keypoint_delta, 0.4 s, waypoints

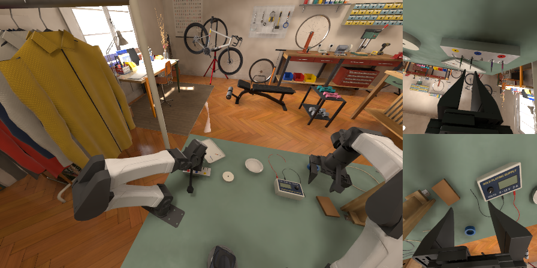R 506 537 292, 0 100 3, -88 -2 47, 75. L -16 590 432, 26 69 68, -94 1 35, 19. Camera 655, 0 65 76, 100 0 0

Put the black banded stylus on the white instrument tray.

L503502503502497502502497501
